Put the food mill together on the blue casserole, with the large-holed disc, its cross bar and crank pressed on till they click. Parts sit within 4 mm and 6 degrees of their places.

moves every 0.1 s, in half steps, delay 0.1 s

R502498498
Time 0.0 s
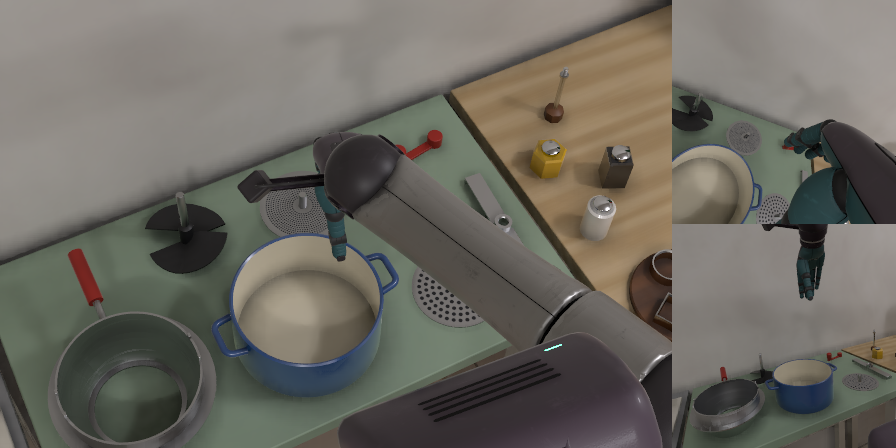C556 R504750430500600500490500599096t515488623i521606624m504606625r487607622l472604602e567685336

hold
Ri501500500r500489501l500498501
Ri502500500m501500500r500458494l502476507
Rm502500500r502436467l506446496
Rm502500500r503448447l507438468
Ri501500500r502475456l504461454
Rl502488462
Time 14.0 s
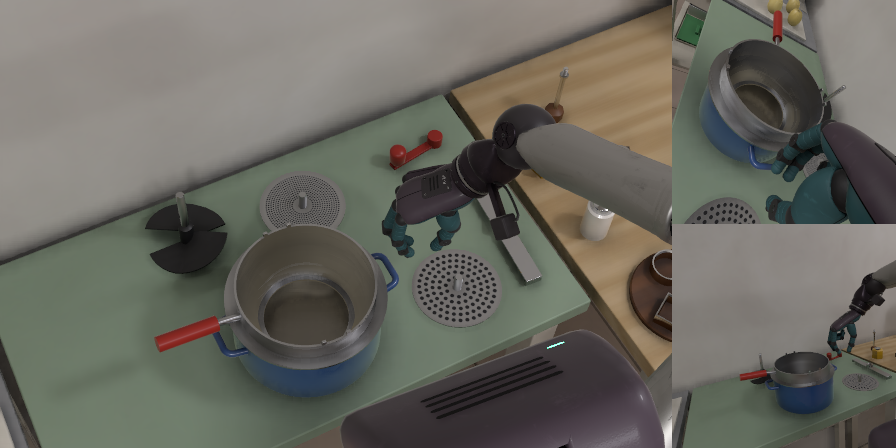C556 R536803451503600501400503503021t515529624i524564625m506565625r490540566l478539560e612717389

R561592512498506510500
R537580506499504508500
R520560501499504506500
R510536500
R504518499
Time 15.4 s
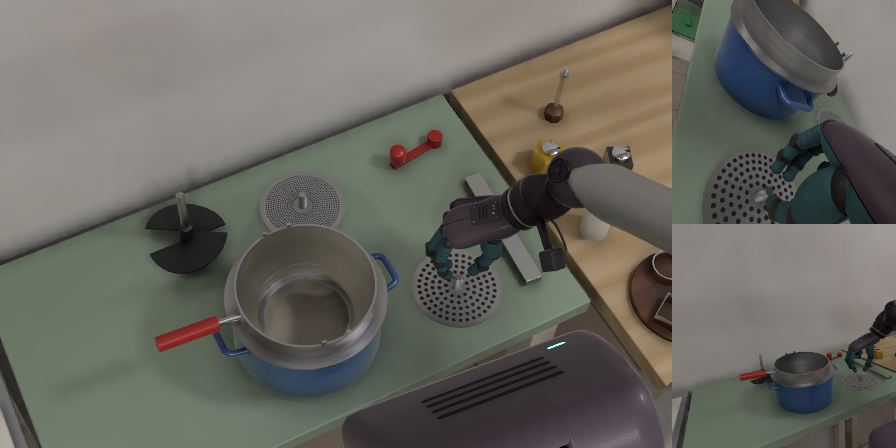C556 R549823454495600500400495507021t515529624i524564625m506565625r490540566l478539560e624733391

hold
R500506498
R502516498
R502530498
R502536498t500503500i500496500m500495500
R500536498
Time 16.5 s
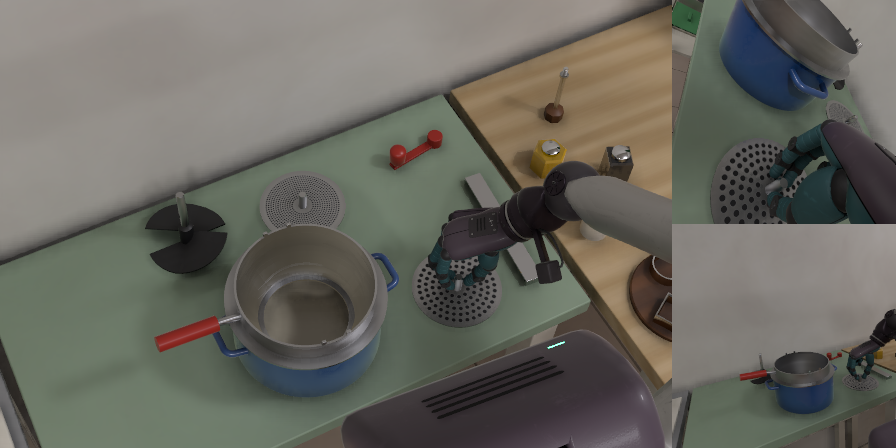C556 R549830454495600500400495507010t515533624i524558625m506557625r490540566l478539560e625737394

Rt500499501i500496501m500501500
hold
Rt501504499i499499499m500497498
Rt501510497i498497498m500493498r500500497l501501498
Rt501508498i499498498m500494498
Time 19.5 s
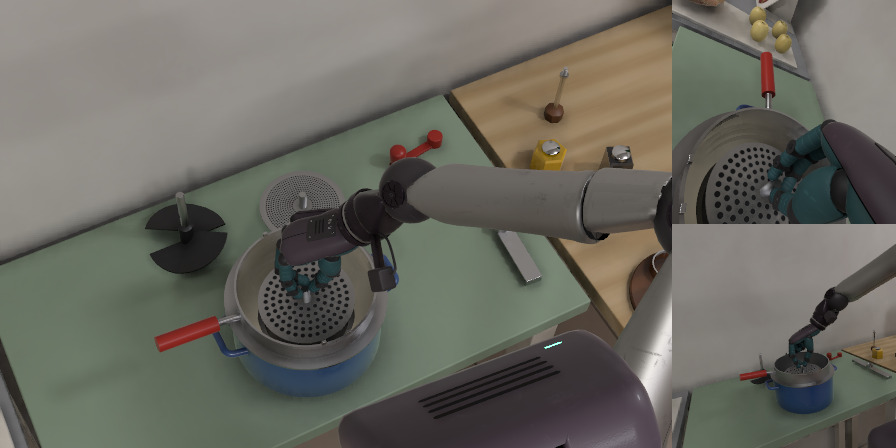C556 R495807437495600500400495507001t513537624i525556626m506550623r490543556l478542551e592714400

Rt505511497i497489496m500499501
R500500498
hold
hold
R500506500500500498500
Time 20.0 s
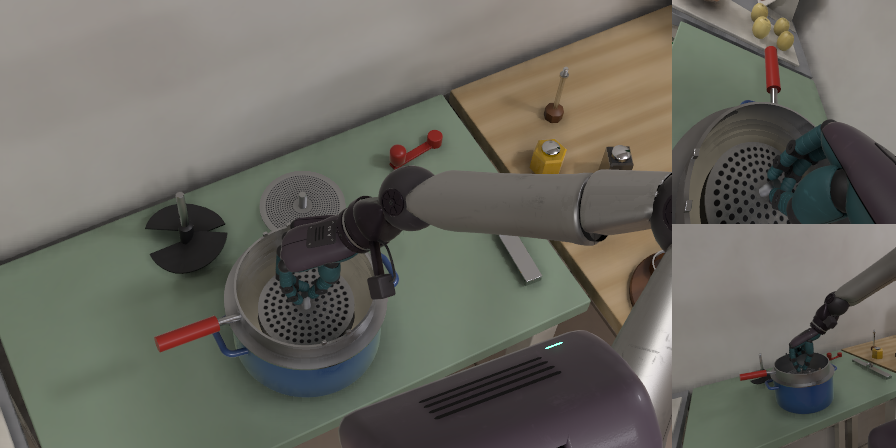C556 R495809437495600500400495507001t514537624i525556626m506549625r490543556l478542551e592714401

R500516502503500496500
R499532504i496488495
R499542504503500496500
R500540502503500496500
R500534500t505512496i497490496
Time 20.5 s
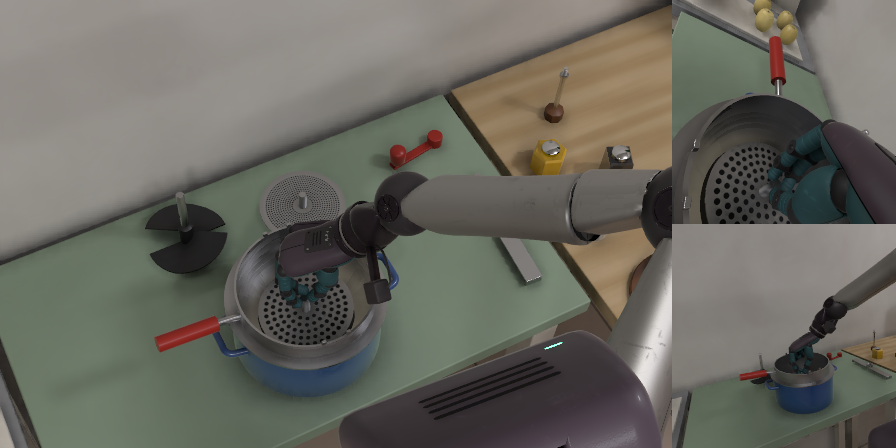C556 R495814438496600501400496507001t514537624i524556626m506549624r490543556l478542551e590716403

R500524500
R502518500
R502514498
hold
hold
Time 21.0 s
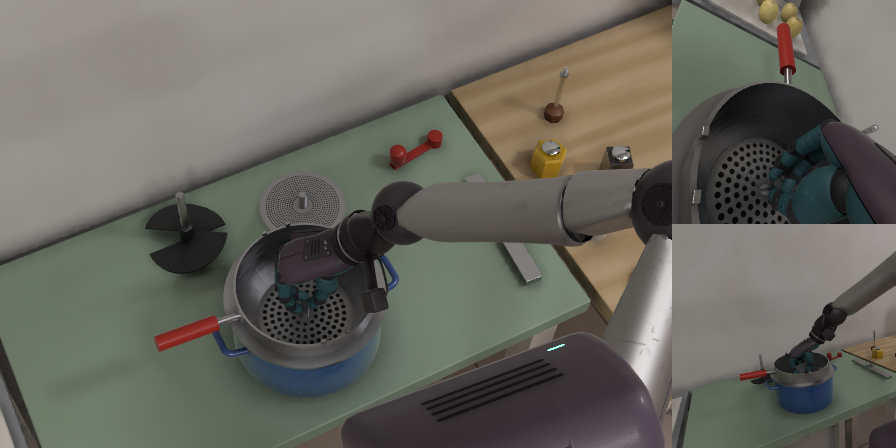C556 R495818438497600502400497507001t515536624i524557626m506548624r490543556l478542551e588717405

Ri498491497m500502501
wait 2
Rt502506498i499495498m500501500
R502504498t500499500i500499500m500499500
Rt500498500i500502500m500502500
Rt500496500i500504500m500504500
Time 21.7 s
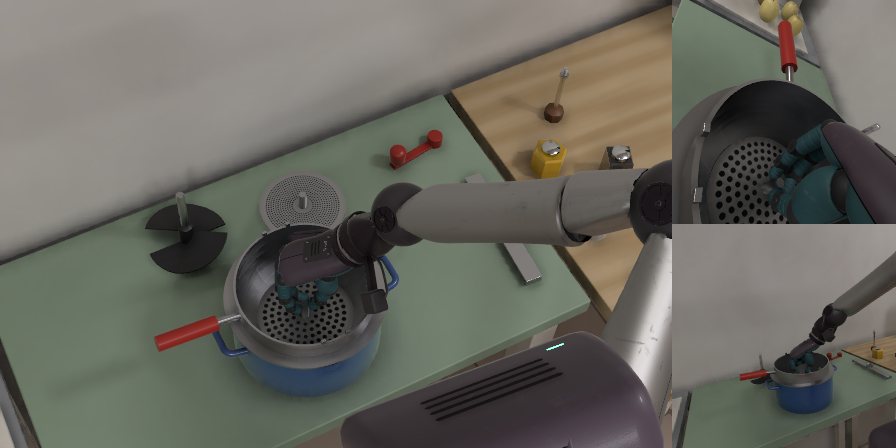C556 R495819438498600502400497507003t514535624i524558626m506549624r490543556l478542551e588718406

Rt500493500i500506499m500514500r500499502l500499501
Rt501494500m500512501r500497503l501497503
Rt501499500i500502500r500498506l500499504
R500498498r500499504l501499503
R500494498t500500501i500501500m500503500r500500503l500501504
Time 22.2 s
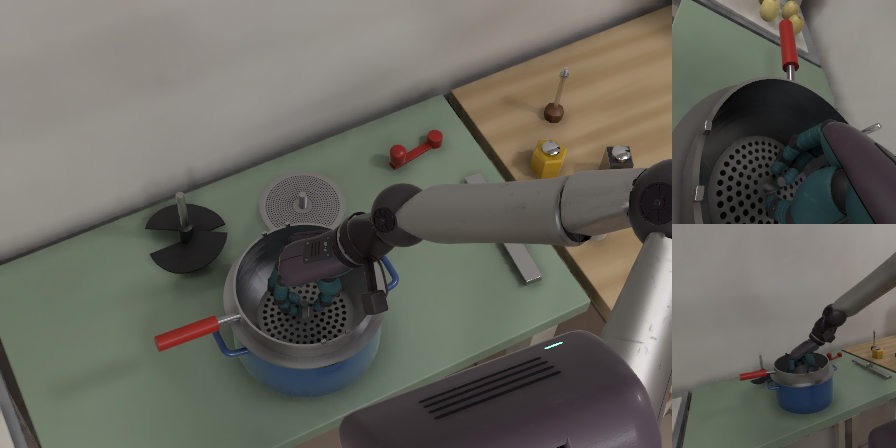C556 R495819438498600502400498507018t515530624i524564626m506562625r490540560l478540554e588718406

R500484498t500499500r500500502l501499504
R500466498r500500502l500499504
R502442498r500500502
R491422507r500500502
R474408524500500502500r500500502
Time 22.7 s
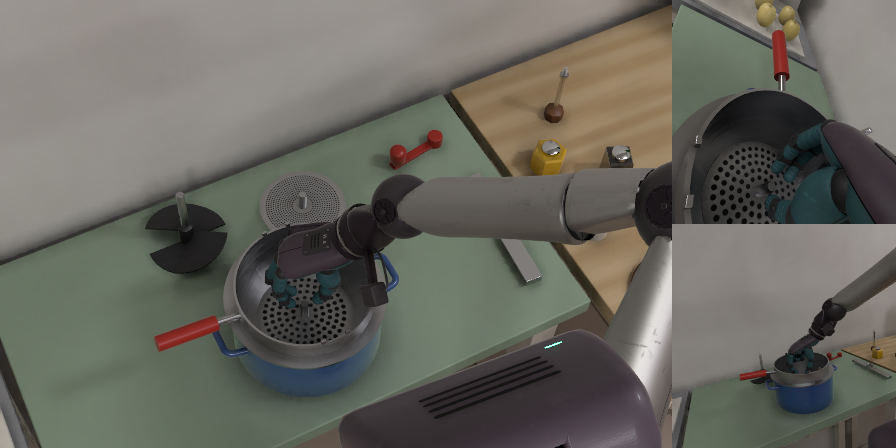C556 R495813438498600502400498507021t515529624i524565625m506564625r490540564l478539559e589715403

R450410542
R429422561r500500501
R413440573498500502500l501500500
R404454579
R401468583
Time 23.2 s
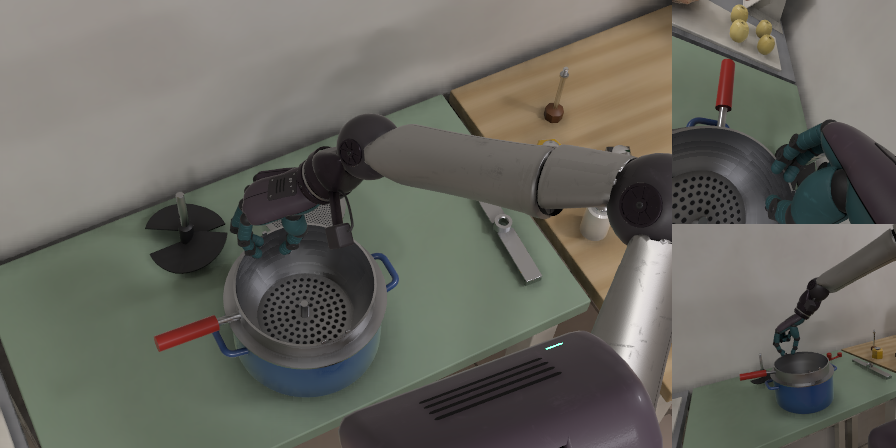C556 R480797451497600501400497507021t515529624i524565625m506565625r490540566l479539559e578714406

R401480583500500502500
R401492585
R401504583
R410518576500500502500
R427534563
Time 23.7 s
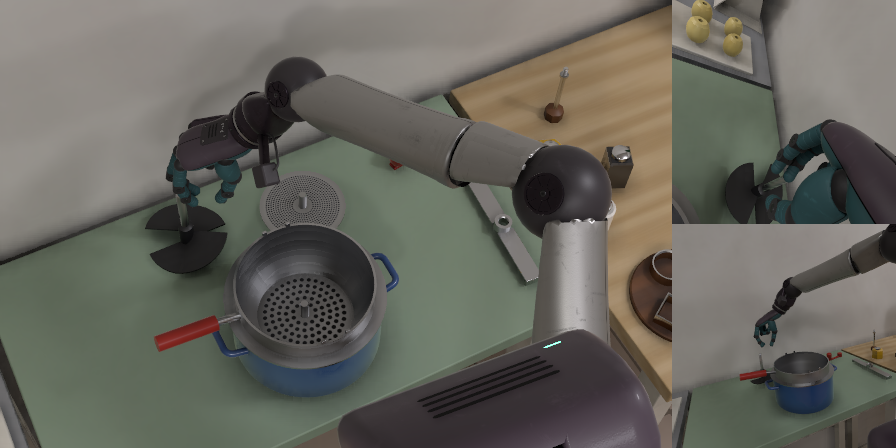C556 R461795467496600500400496507021t515529624i524565625m506565625r490540566l479539559e561724415

R448540544
R469538525502500502500
R486526512
hold
hold
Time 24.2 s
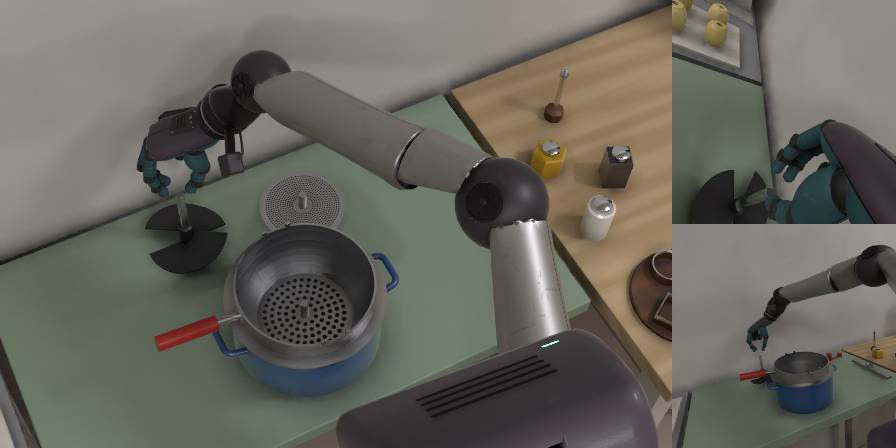C556 R452802475495600500400495507021t515529624i524565625m506565625r490540566l479539559e549736420

hold
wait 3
R505498497
hold
hold
R504498499
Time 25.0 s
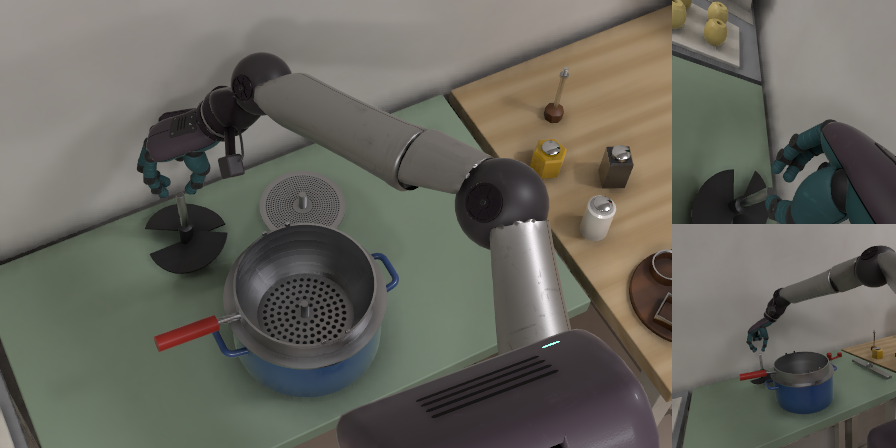C556 R452803475495600500400495507021t515529624i524565625m506565625r490540566l479539559e549737420

hold
hold
R502506498
R504514501
R504528501
R504536501t500504500i500495500m500496500
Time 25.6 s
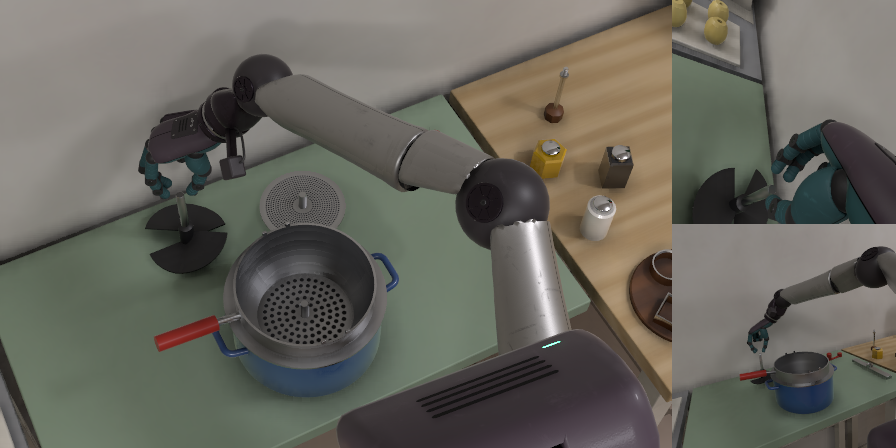C556 R452804475495600500400495507021t515529624i524565625m506565625r490540566l479539559e549737420

R502534498e502524511
R502526498t500504500i500495500m500496500
Rt500504500i500494500m500496500
R502504498i500495500m500496500
R502500498t500503500i500494500m500496500
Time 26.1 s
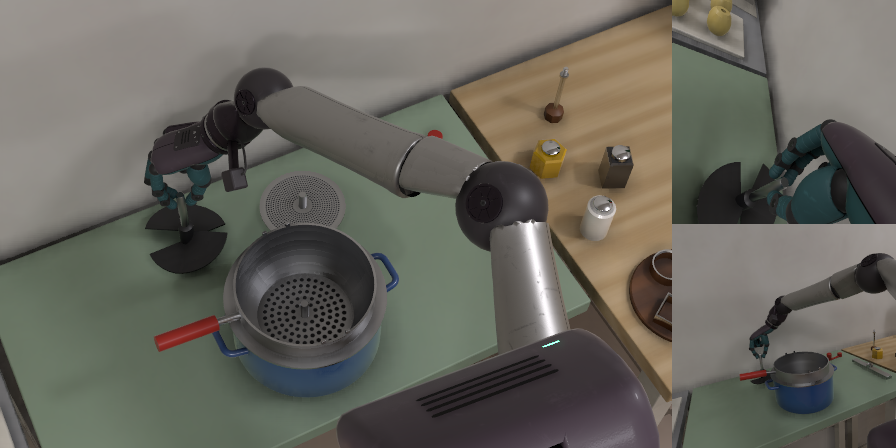C556 R452810476495600500400495507009t515534624i524558626m506559625r490540566l479539559e549741422

Rt500499500i499494500m500495500
Ri499499499m500496500
Ri499500499m500495500
Rt500504499i500496499m500500499
Rt501509498i499494499m500500499r500501498l500501499
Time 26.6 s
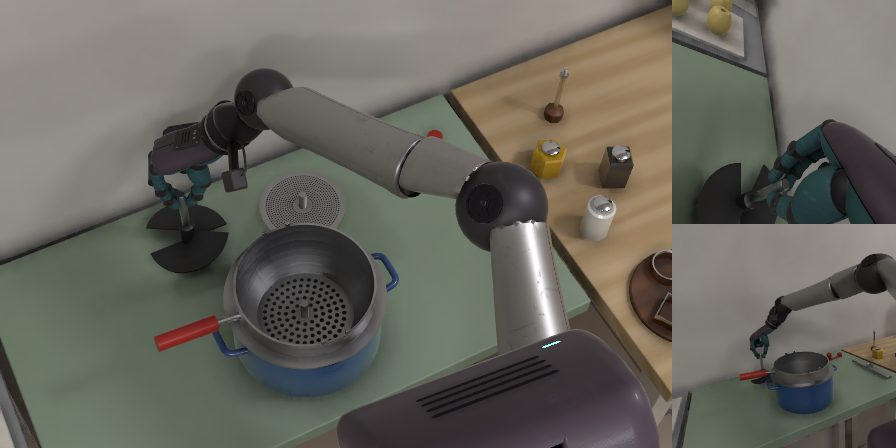C556 R452810476495600500400495507006t515533624i524555625m506553626r490540566l479539559e549741422

Ri499494499r500500497l500500497
Rt501507498m500498499
R503492496r500500497l500500497
R503484496r500500497
R503464496l501501498
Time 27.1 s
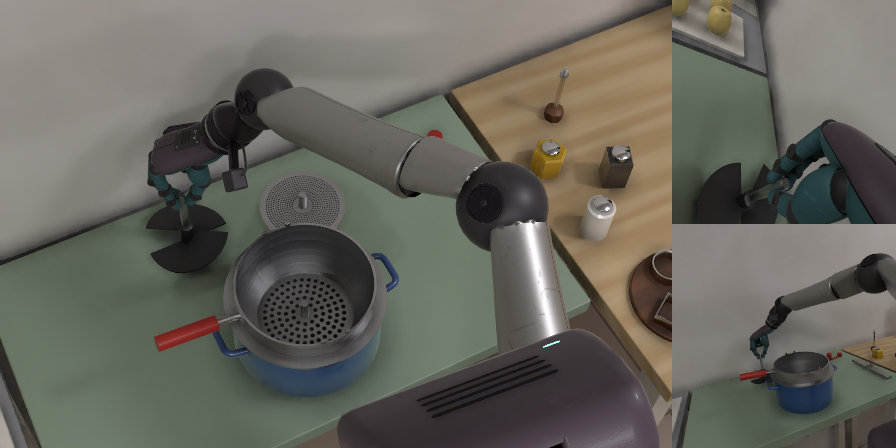C556 R452810476495600500400495507004t515535624i524553626m506555625r490540562l479539556e549741422

R505442495500496500500r500501498l500501498
R510418491500492500500
R514402486500488500500i499495498
R524392480500488500500t501507498i499494498m500497499r499501498l500501499
R533392471500486500500t501508498l500501498
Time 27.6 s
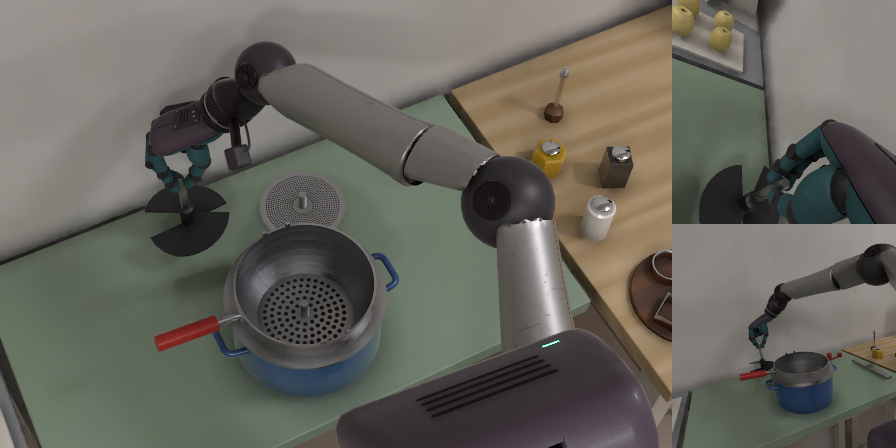C556 R453796474495600500400495502004t515535624i524553626m506555625r490541559l478540554e550736420

R545396463500486500500r500501498
R554404454500486500500r500501498l500501498
R562416444500486500500m500497498
R571428437500486500500
R579444430498486500500
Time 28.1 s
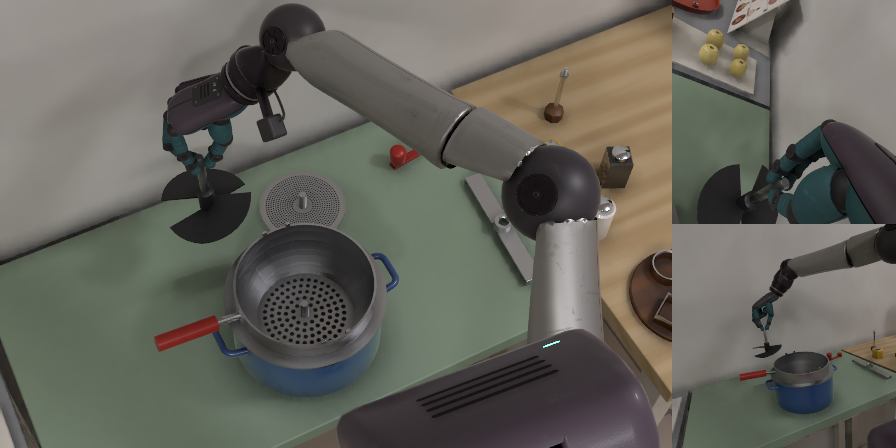C556 R463776466495600500400495492003t515535624i525553626m506554625r490542556l478542551e559724414

R583458427498486500500e586456462
R586472423498486500500
R588486422498486500500
R588500422498486500500
R588516422500486500500
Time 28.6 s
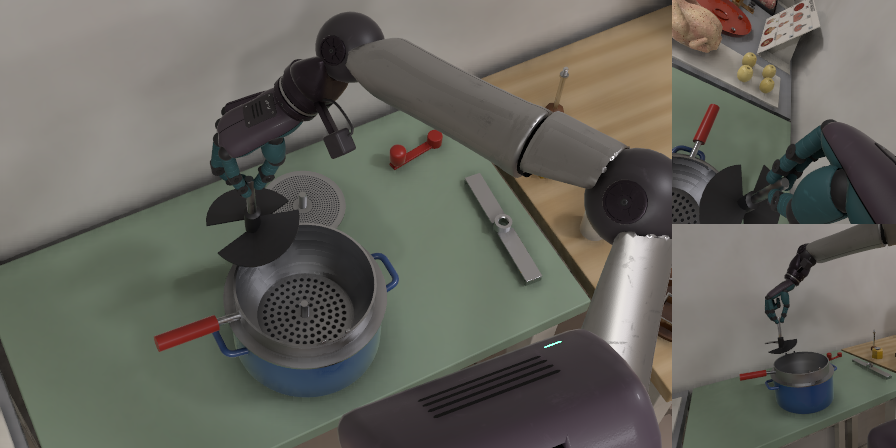C556 R482770449495600499402495482003t515535624i525553626m506554625r490542556l478542551e580712403

R581536428500486500500
R569560439498486500500
R550576456498488500500
R529586474
R514576488
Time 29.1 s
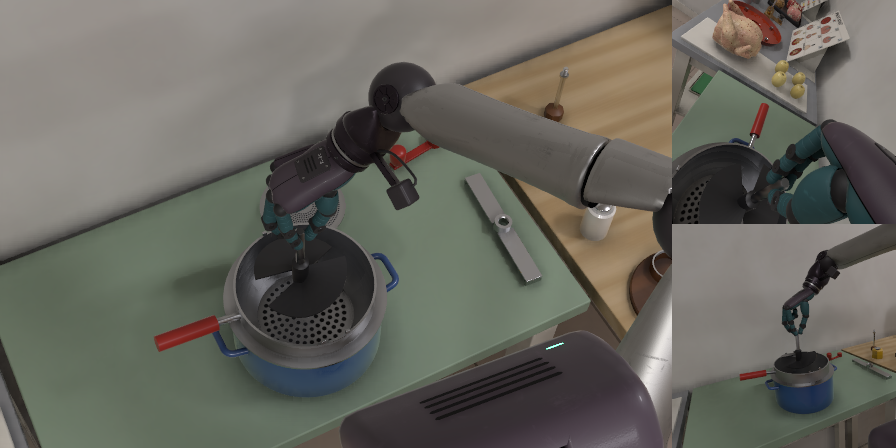C556 R494780438495600499404495474003t515535624i525553626m506554625r490542556l478542551e591711398

R505558495
R503534496
R501516496
Rt502509498r500501499
hold
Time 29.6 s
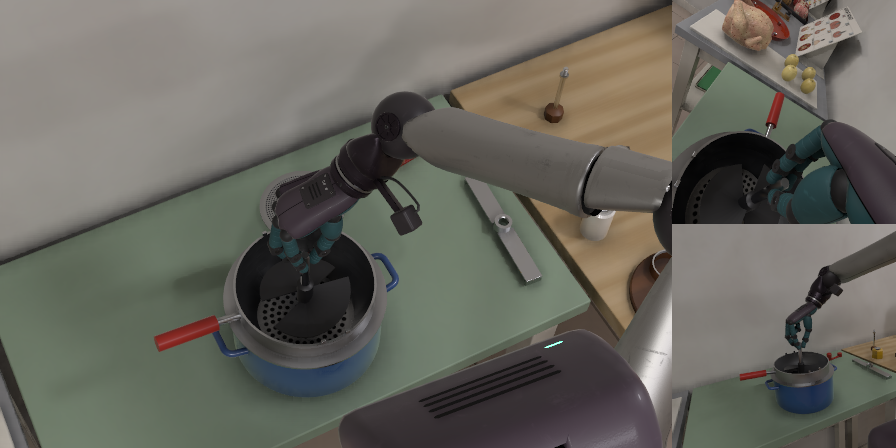C556 R495790438495600498404495473003t515535624i525553626m506554625r490542556l478542551e593715401

hold
R502498498
hold
R503502496
R503508492
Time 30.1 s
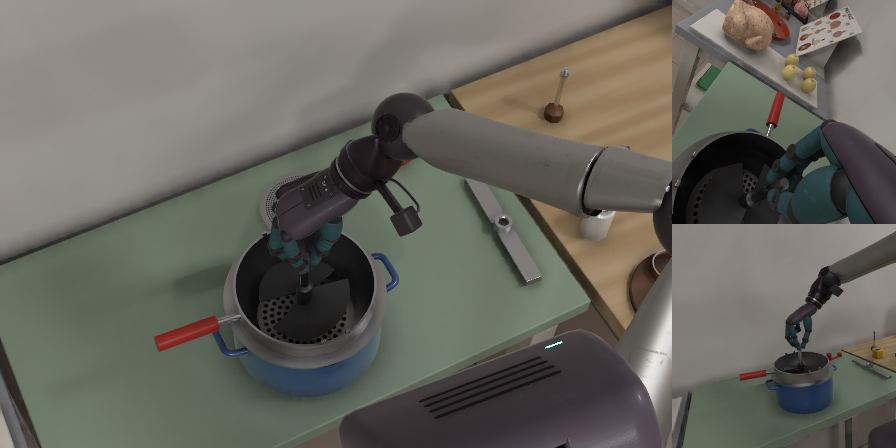C556 R495790437495600498404495473003t515536624i525553626m506555625r490543556l478542551e593715401

R503514492
R503516494
R500520498
R500522500498500498500
R497526504494500497500
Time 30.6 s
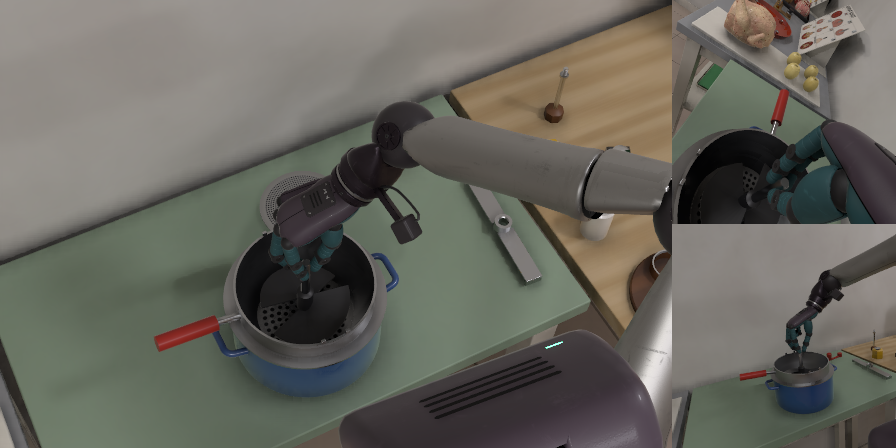C556 R495794437496600498404495473003t515536625i525553626m506555625r490543556l478542551e593716402

R497528504493500495500
R499526504
R500520502
hold
hold
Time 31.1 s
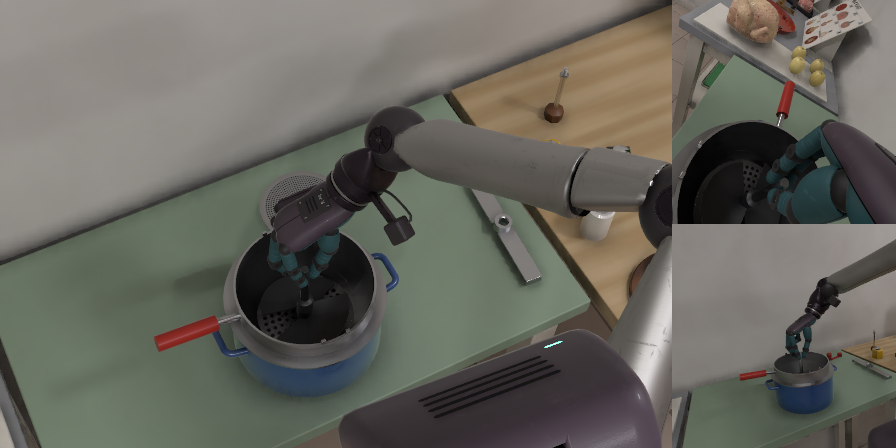C556 R495799438498600495404497473003t515536625i525553626m506555625r490543556l478542551e591718405

hold
Rt502506498i498496498m500498499
R502498498t501502500i499499500m500499500
Rt500499500i500501500m500501500
Rt500497500i500503500m500503500
Rt500495500i500505500m500505500
Rt500493500i500514500m500508500r500498504l501498503
Rt500497500i499510499l500499503
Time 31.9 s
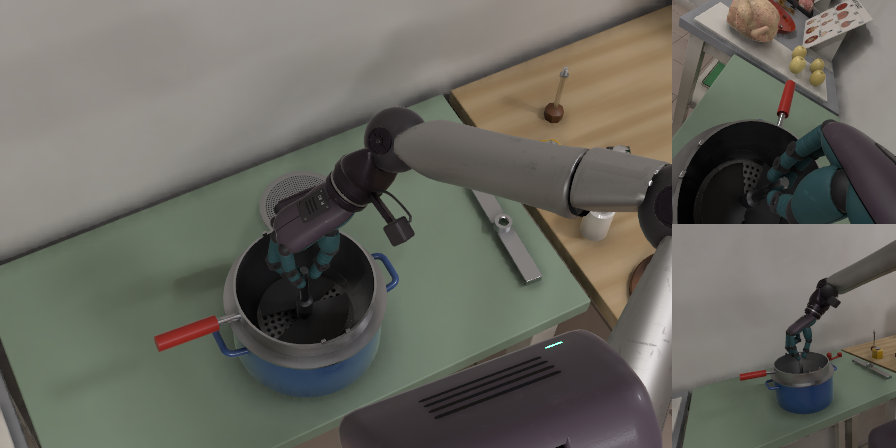C556 R495799438498600495404497473009t515533625i525556626m506558625r490543556l478542551e591719405

Ri499504499m500503500r500498507l501498505
R501494496t500494499i499506499m500508500r500500504l500499503
R501484496t500493500i500506500m500508500r500500503
R506470499r500500502l500500502
R515450507r500500502
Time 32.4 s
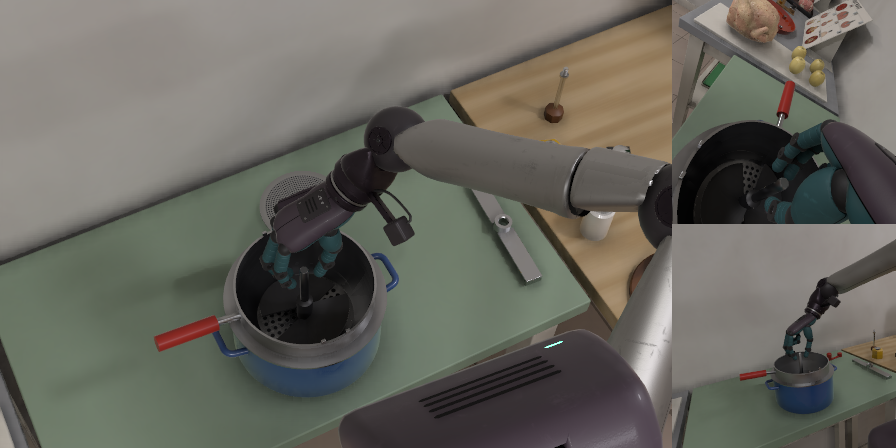C556 R495798438498600495404497473029t515525624i524569625m506569625r490541563l478540556e591718405

R537448518500498502500r500500502
R569462536500496502500r500500502l500500502
R597488551500496502500
R612508559502496502500r500499501
R617522562502496502500
